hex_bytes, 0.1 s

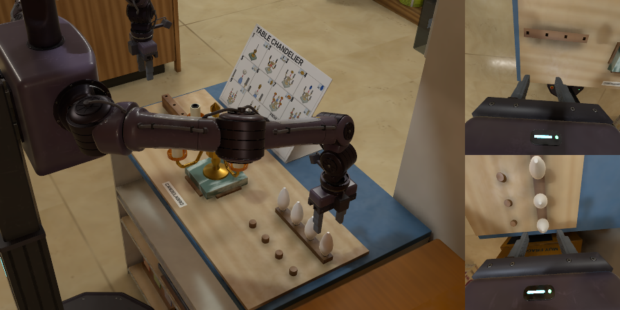R 251 1082 1085, 0 100 0, 86 0 51, 58. L -266 1012 1686, 0 100 0, 51 0 -86, 52. Base. Camera 2022, 1 62 78, 100 -1 0

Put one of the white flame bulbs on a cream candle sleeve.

7FB8088978027FB7E4781800800800800800800873800800800
